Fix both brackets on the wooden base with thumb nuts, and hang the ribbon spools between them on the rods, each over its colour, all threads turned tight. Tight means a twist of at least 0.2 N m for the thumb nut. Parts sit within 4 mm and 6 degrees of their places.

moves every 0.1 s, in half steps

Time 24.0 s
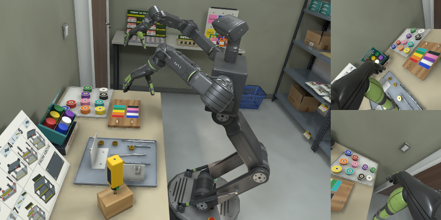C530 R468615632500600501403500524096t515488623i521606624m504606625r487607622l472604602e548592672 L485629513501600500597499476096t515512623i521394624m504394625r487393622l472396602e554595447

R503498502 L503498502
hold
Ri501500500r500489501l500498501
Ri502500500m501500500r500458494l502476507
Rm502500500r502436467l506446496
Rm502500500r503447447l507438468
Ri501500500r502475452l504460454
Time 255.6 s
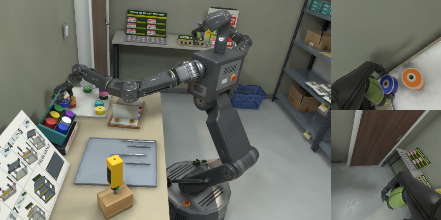C530 R570631732500600500430500572000t514538623i519549625m507544569r490541561l479540555e655617712 L380679565500600500600500505049t515487624i524423625m506423625r490460564l479460557e472638531

L533406526r500500497l500500498
L551426543l500500498
L564448556i499507499r500500497l500499498
L573472564l501499498
L580488568r500499497l500499498
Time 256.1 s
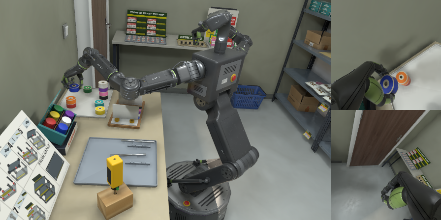C530 R570631732500600500430500572000t514538623i519549625m507544569r490541561l479540555e655617712 L393662577500600500600500504049t515487624i524424625m506424625r490460560l479459554e472635528

L581496569
L579500570r500499498l500500498
L579500570
L578500567r500499498l500499498e490512527
L569498559e490508527
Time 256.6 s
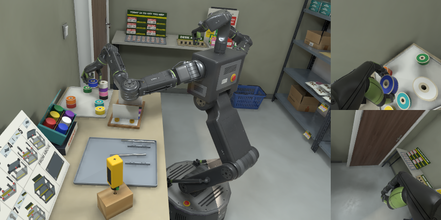C530 R570631732500600500430500572000t514538623i519549625m507544569r490541561l479540555e654617712 L414662596500600500600500505049t515487624i524424625m506424625r490458557l478459551e471638531

L560500551
L543502537
L528508523
L512504510
hold
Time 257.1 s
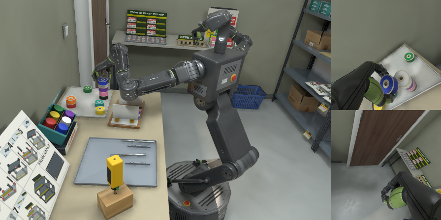C530 R570631732500600500430500572000t514538623i519549625m507544569r490541561l479540555e655617712 L424663605500600500600500504049t515487624i524424625m506424625r490458556l478458551e470640536

L501498498
hold
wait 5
L500498496
hold
L501498498
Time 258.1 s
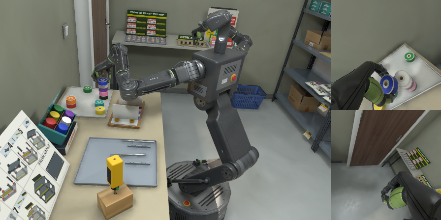C530 R570631732500600500430500572000t514538623i519549625m507544569r490541561l479540555e655617712 L424663604500600500600500504049t515487624i524424625m506424625r490458556l478458551e470640536

hold
hold
L499498521497500501500
L496500543494500501500
L495502549492500502500
L496502540
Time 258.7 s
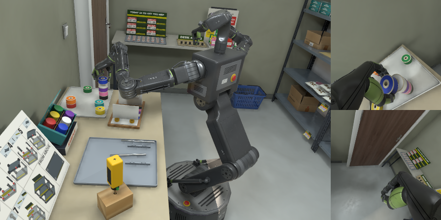C530 R570631732500600500430500572000t514538623i519549625m507544569r490541561l479540555e654617712 L423664612500600496600500505049t515487624i524424625m506424625r490458556l478458551e468642545

L499506523497500501500
L502510508
L502508501
Lt499485498m500510497r499499500
hold
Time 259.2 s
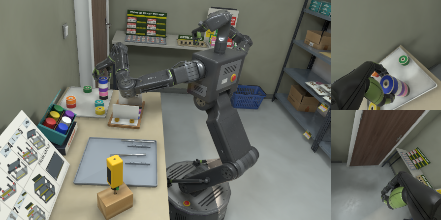C530 R570631732500600500430500572000t514538623i519549625m507544569r490541561l479540555e655617712 L423666615500600495600501505049t515487624i524424625m506424625r490458556l478458551e467643549

hold
L501500498t500492500i500503500m500505499
Lt501500500i500499500m500500501r501501500
Lt501502500i500497500m500498500
L501498498t501504500i500495500m500495500
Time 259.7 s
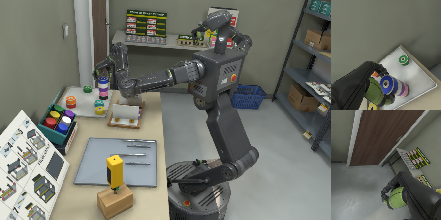C530 R570631732500600500430500572000t514538623i519549625m507544569r490541561l479540555e655617712 L423666615500600495600501505052t515490624i524422625m506423625r490458556l478458551e467643549

L504480498500502500500t500509500i500488500m500487500r500501502l500501501
L508458498500506500500t500510500i500488500m500486500l501502505
L522446500502516501500t500505500m500490500r500501506l500502504
L535446501502528501500r500501504l501502504
L542448501503534499500t500499500l500501504
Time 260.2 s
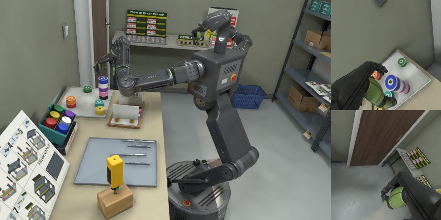C530 R570631732500600500430500571000t514538623i519549625m507544569r490541561l479540555e655617712 L428655615498600496599501489074t515498624i524409625m507409625r491460561l478461555e467640548

L544454502501536498500r500500502
L541456503501536498500l500500504
L543458504503536499500r500500502l501500502
L544456502503536499500r500500502
L544456502502536497500e500482486
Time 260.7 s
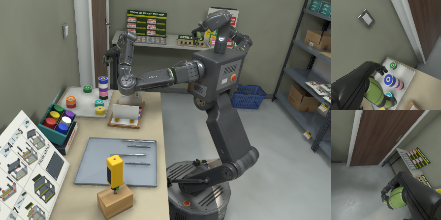C530 R570631732500600500430500572000t514538623i519549625m507544569r490541561l479540555e655617712 L439643617498600498590501457073t515498624i524409625m507409625r491460564l479461559e467637543

L544458502502534497500r499500502
L542458501503534499500
L541458503503534499500
L537464502501530498500r500500501
L531470501501524498500
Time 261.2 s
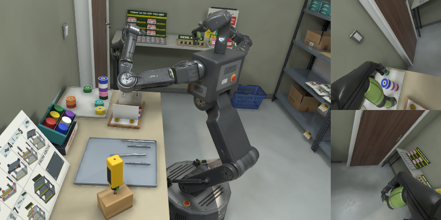C530 R570631732500600500430500572000t514538623i519549625m507544569r490541561l479540555e654617712 L450633618499600499573500432073t515498624i524409625m507409625r490460566l479461559e467633542

Ri500501500 L523478501503518499500e500486496
L513486499503510499500e502486494
L504494498
hold
hold
Rt500501500i500502500
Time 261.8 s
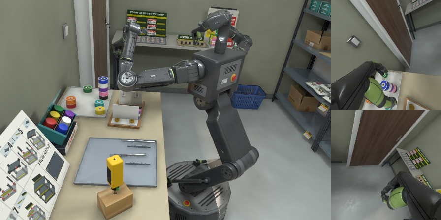C530 R570631732500600500430500572000t514538623i519549625m507544569r490541561l479540555e655617712 L452631618499600501569501427073t515498624i524409625m507409625r490460566l479461559e467631541

Rt501498500i500510502m500499503
Rt500484503i499526504m499500521
Rt499462503i502546502m498519546r500500502l500500501
Rt500453499i505553496m499551551l500500502
Rt501464497i506539495m501562535r499500503
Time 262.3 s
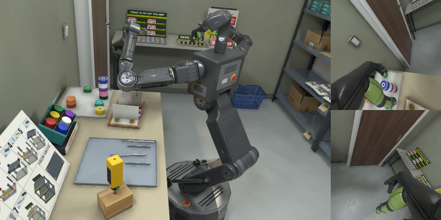C530 R570631732500600500430500572070t513499626i521594628m505572621r490541563l479540557e655617712 L452631618500600501569501427073t515498624i524409625m507409625r490460566l479461559e467631541

Rt502480495i504520495l500500502
Rm501521501r500500502l500500502
Rt500497499m500506499
Rm500502500
Rr500499501l500500501 B500500502
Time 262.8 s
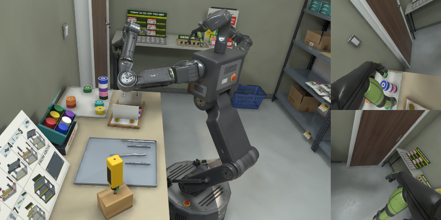C530 R570631732500600500430500571096t515486622i524607624m506606625r490541565l479540559e655617712 L452631618500600501569501427073t515498624i524409625m507409625r490460566l479461559e467631541

B500500507
Rt501501500 B500500514
B500500521
Ri500499501 B500500528
Rt500501501 B500500534
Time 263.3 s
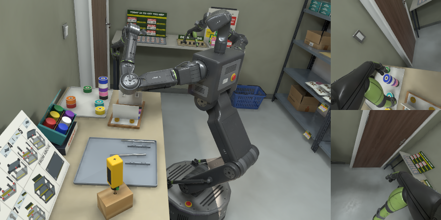C530 R560631730500600500425500566096t515487622i524607624m506606625r490540566l478540559e647617715 L450631608499600501574501433073t515498624i524409625m507409625r490460566l479461559e470631534

B500500540
B501500546
B501500553
B500500558
B500500562
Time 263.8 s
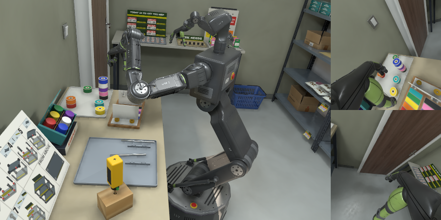C530 R534631723500600500414500550096t515488623i524604625m506606625r490540566l478540559e624617724 L450631581499600501586501448073t515498624i524409625m507409625r490460566l479461559e483631513

B501500567
B501500571
B500500575
B500500577
B501500580
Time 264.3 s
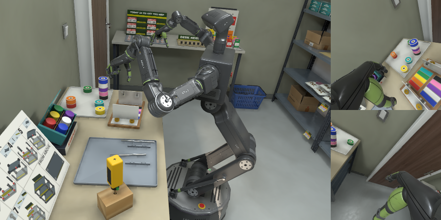C530 R501631703500600500403500525096t515488623i524604625m506606625r490540566l478540559e588617729 L459631543499600500596501474073t515498624i524409625m507409625r490460566l479461559e509631488

B501500583
B501500584
B500500584
B500500584
B501500584
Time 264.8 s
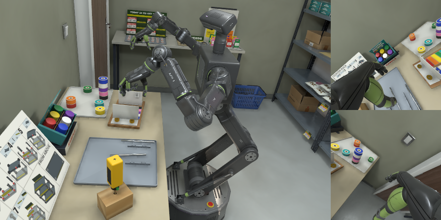C530 R471631670500600500400500493096t515488623i524604625m506606625r490540566l478540559e545617722 L481631505499600500600501505073t515498624i524409625m507409625r490460566l479461559e546631468

B501500584
B501501582
B500501580
B500500577
B500500574
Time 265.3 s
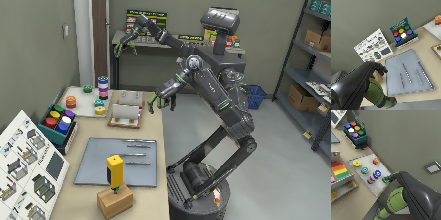C530 R454631631500600500407500463096t515488623i524604625m506606625r490540566l478540559e509617703 L513631477499600500594501535073t515498624i524409625m507409625r490460566l479461559e586631461

B501500571
B501500566
B500500561
B500500556
B500500551
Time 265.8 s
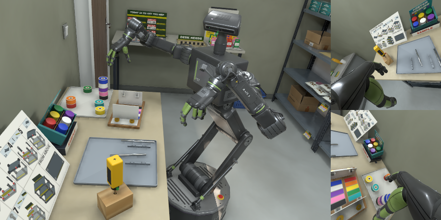C530 R449631598500600500418500443096t515488623i524604625m506606625r490540566l478540559e484617680 L542631463499600500583501556073t515498624i524409625m507409625r490460566l479461559e618631465

B501500546
B500500539
B500500533
B500500526
B501500520
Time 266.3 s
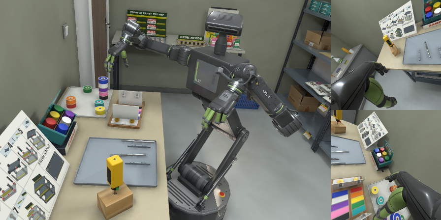C530 R449631580500600500426500433096t515488623i524604625m506606625r490540566l478540559e473617665 L560631458499600500575501566073t515498624i524409625m507409625r490460566l479461559e636631470

B500500512
B500500506
hold
hold
hold
hold
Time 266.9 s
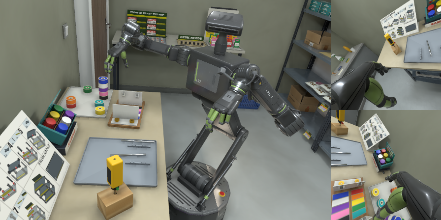C530 R449631578500600500427500431096t515488623i524604625m506606625r490540566l478540559e471617662 L562631458499600500574501568073t515498624i524409625m507409625r490460566l479461559e639631471

R493504500500498500500t500512502i500491501m500491500
R482516498500496500500t500514502i500488501m500488500
R471546493500494500500t500514501m500489500
R462576492500494500500i500497498m500495500
R458592492499492502500i500502499m500495500
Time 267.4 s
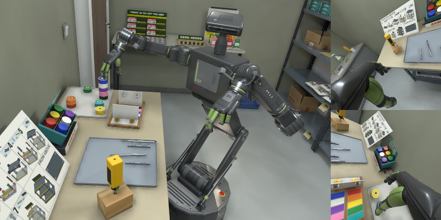C530 R442643576500600501431501428074t515504627i524592626m506594626r490540566l478540559e472620663 L562631457499600500574501568073t515498624i524409625m507409625r490460566l479461559e639631471

R458594492497492501500t500498499i500503499m500500499
R460594491498492499500t500498500i500497500m500495500r500500499l501500499
R460592491499492502500t500499499i500497500m500499500r500500501l501499500
R460594491499492502500t500508500m500495500r500500499l500500499
R460590491499492502500t501520499i499493501m500491499r500500497l500500498
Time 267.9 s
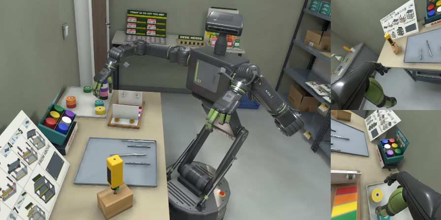C530 R431669573500600500437500422069t515506625i524590626m506589625r490540565l479539559e472627663 L562631458499600499574501568073t515498624i524409625m507409625r490460566l479461559e639631471

R465582492499494502500t500499499i500500499m500501500r500500501l500500501e494518484
R473570494499496502500i500501499r500500501l500500501e494510487
R485552497500496500500r500500502e497510491
R494536501i500502500m500502500
R500518500
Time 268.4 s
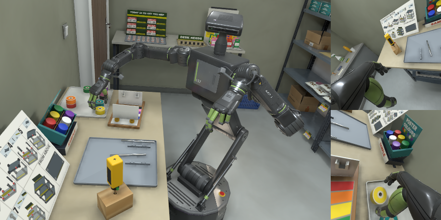C530 R425685572500600501440501420072t515504624i524591625m506591625r490540566l478539559e471631660 L562631458499600499574501568073t515498624i524409625m507409625r490460566l479461559e639631471

hold
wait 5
R501498503
hold
hold
hold
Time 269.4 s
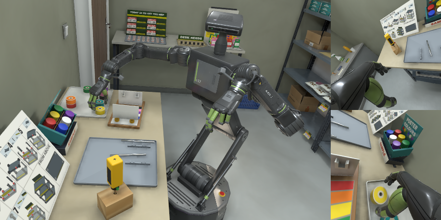C530 R425685572500600500440500420073t515503624i524591625m506591625r490540566l478539559e471631660 L562631458499600500574501568073t515498624i524409625m507409625r490460566l479461559e639631471

R504510500499504502500t500506500i500494500m500495500
R507522500497506501500
R504524500t500506500m500495500
R502520501500502500500t500505500i500495500m500495500
R502516501t500505500i500495500m500495500
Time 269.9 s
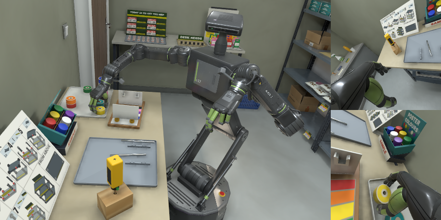C530 R426691572500600500437500422059t515510624i524583625m506584625r490540566l478539559e471633660 L562631458499600499574501568073t515498624i524409625m507409625r490460566l479461559e639631471

R502510501t500505500i500495500m500495500
R502504501t500504500i500495500m500495500
R502502501t500504500i500495500m500495500
Rt500499500i501500500m500495500
Rt500502500i500499500m500499500
R502500501t500508499i500497499m500498499r500500499l501500499
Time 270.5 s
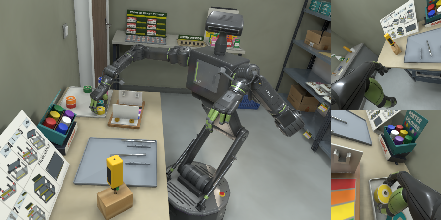C530 R426692572500600500437500422052t515512624i524579625m506578625r490540566l478539559e471633660 L562631458499600499574501568073t515498624i524409625m507409625r490460566l479461559e639631471

R502498501t501515499i499494500m500496499r500500497l501500497
R502482501t501516498i499493499m500494498
R502464501i499492499m500493498r500500497
R502448501i499491499m500492498r500500497l501500498
R502440501l501500498
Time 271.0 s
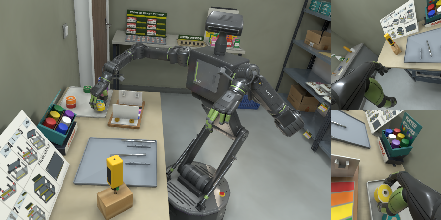C530 R426684572500600499437500422049t515515624i524579625m506578625r490540562l479539556e471632661 L562631458499600500574501568073t515498624i524409625m507409625r490460566l479461559e639631471

R502446501t501515498m500493499r500500497l500500498
R502458501r500500497l500500498
R500474500
Rr500501497l500501498
R502498501
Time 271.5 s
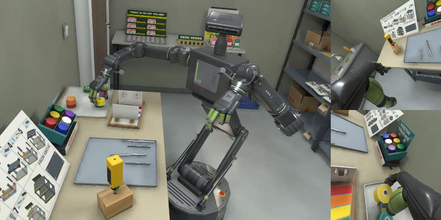C530 R426677572500600500437500422049t515515624i524579625m506578625r491540558l479540553e471630661 L562631458499600500574501568073t515498624i524409625m507409625r490460566l479461559e639631471

hold
Rr499501499l500501499
hold
B500501497
Rr500502499l500501499 B501502489
B502504483
B501503486
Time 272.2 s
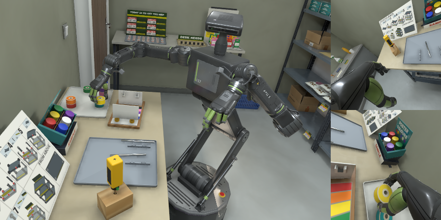C530 R425677576500600500435500424049t515515624i524579625m506578625r490543556l478542551e473630663 L558631458499600499576501565073t515498624i524409625m507409625r490460566l479461559e636631469

hold
hold
hold
hold
hold
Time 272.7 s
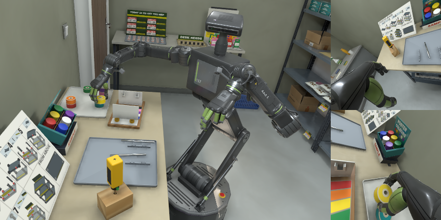C530 R425677577500600499434500425049t515515624i524579625m506578625r490543556l478542551e474630664 L557631458499600499576501565073t515498624i524409625m507409625r490460566l479461559e635631468

hold
hold
hold
R486484507500506500500
R464472515500514500500
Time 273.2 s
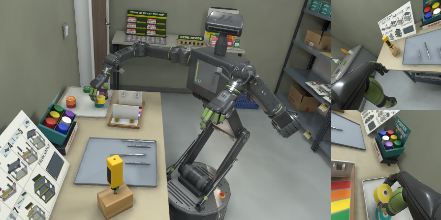C530 R424676578500600500433500426049t515515624i524579625m506578625r490543556l478542551e474629664 L557631458499600500576501565073t515498624i524409625m507409625r490460566l479461559e635631468

R438478522500526500500
R419494529500534500500
R409502534500538500500
R406502535502540501500
R406500535502540501500
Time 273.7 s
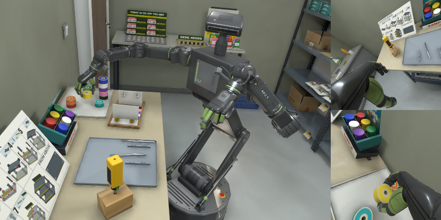C530 R402674585501600500414500450049t515515624i524579625m506578625r490543556l478542551e471630657 L557631458499600499576501565073t515498624i524409625m507409625r490460566l479461559e635631468

R409500534501538503500
R416500531501534503500
R429500525501530503500
R448502518501522503500
R468506513501516503500
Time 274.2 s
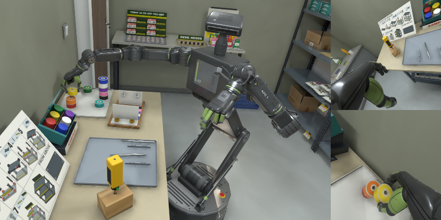C530 R381676593500600500403500477049t515515624i524579625m506578625r490543556l478542551e467631643 L557631457499600499576501565073t515498624i524409625m507409625r490460566l479461559e635631468

R486504507
R496500502500502500500
hold
hold
hold
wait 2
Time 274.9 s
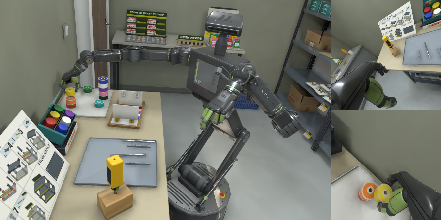C530 R379676593500600500402500480049t515515624i524579625m506578625r490543556l478542551e467631641 L557631458499600500576501565073t515498624i524409625m507409625r490460566l479461559e635631468

R508496484e500496493
R514496464499500502500e497494486
R516498458
R513500465497500501500
R509504479
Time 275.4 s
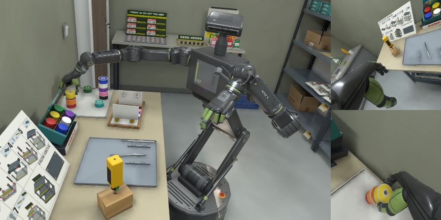C530 R382677586500600499402499480049t515515624i524579625m506578625r490543556l478542551e466630638 L557631457499600500576501565073t515498624i524409625m507409625r490460566l479461559e635631468

R505510492
hold
hold
R502498501
Rt500515498i500492499
Rt500511498i500494499m500495499
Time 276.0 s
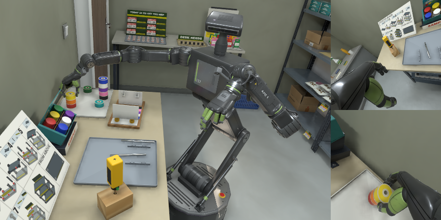C530 R382678584500600498402499480049t515515624i524579625m506578625r490543556l478542551e466631638 L557631458499600500576501565073t515498624i524409625m507409625r490460566l479461559e635631468

Rt500504500i500498500m500498500
R502500501t500499500i499501500m500501500
Rt501497500i499504500m500503500
R502496501t501495500i500505500m500505500
R503476502t500488500i500512500m500513500r500498504l500498504
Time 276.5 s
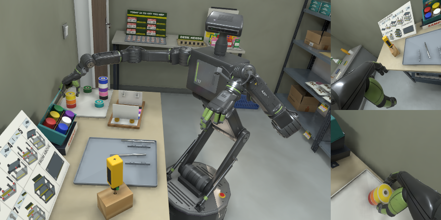C530 R382678584500600499402499480057t515511624i524583625m506582625r490543556l478542551e466631637 L557631457499600500576501565073t515498624i524409625m507409625r490460566l479461559e635631468

R503456509500502500500t500490500i500509500m500511500r500499504l500499503
R508454539500510500500t500494500m500507500r500498507l501498506
R514466571500518500500r500500504l500500503
R518490593500524500500r500500504l500500503
R520514601501526498500r500500502l500500502
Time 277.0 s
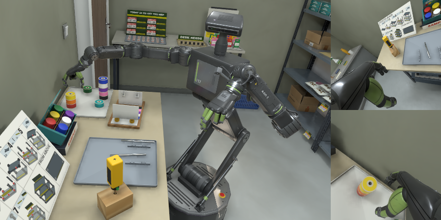C530 R385671600499600499400499495074t515503624i524591625m506591625r490541563l478540557e468628649 L557631458499600500576501565073t515498624i524409625m507409625r490460566l479461559e635631468

R520524601501528498500r500500502
R520524601501528498500
R520524601501528498500r500499501l501500501e526494560
R520524598503526499500r500499501e530488557
R519520589502524501500e524492547
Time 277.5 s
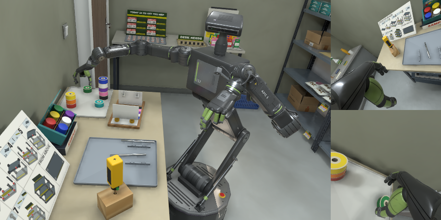C530 R390678627500600500402500520074t515503624i524591625m506591625r490540565l479540559e475628667 L557631458499600500576501565073t515498624i524409625m507409625r490460566l479461559e635631468

R516520575500520500500r500500501l500499501
R510524547501512498500
R505528522501506498500
R504518505
hold
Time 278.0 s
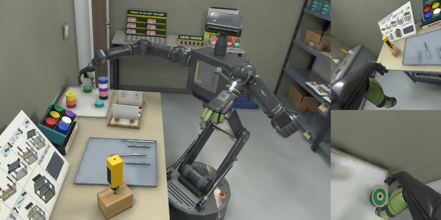C530 R392684636500600500404500528074t515503624i524591625m506591625r490540566l478539560e479628672 L557631458499600499576501565073t515498624i524409625m507409625r490460566l479461559e634631468

R503496499
hold
hold
hold
R506512499t500505500i500494500m500495500
R509526497
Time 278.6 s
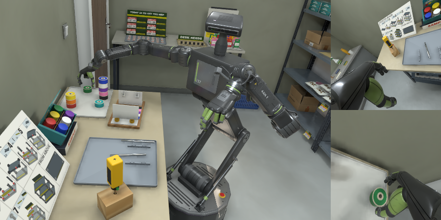C530 R392685636500600500404500528072t515503624i524590625m506590625r490540566l478539560e479628672 L557631458499600499576501565073t515498624i524409625m507409625r490460566l479461559e634631468

R509528497t500505500m500495500
R506522499t500505500i500495500m500495500
R503514499t500504500i500495500m500495500
R502510501t500504500i500495500m500495500
R502504501t500504500i500495500m500495500
